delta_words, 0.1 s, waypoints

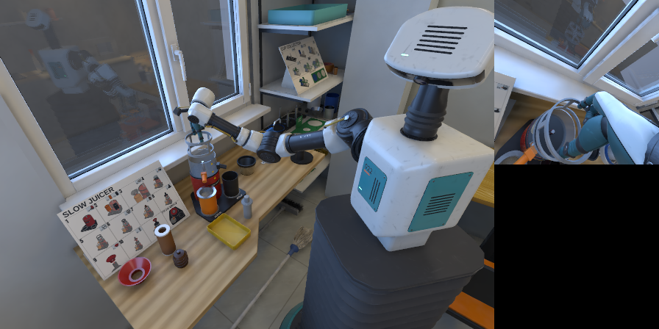R -244 535 999, 1 100 -2, -50 2 87, 56, tips 17 0 126, 15 99 126, 6 43 74, -10 40 66, -21 39 60. Base. Camera 884, -3 57 82, 100 5 0

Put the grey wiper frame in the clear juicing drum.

R left 2 down 20 away 4 cw 2 open 40t499460482i500535480m500501500r500500500l500501500 B500500500
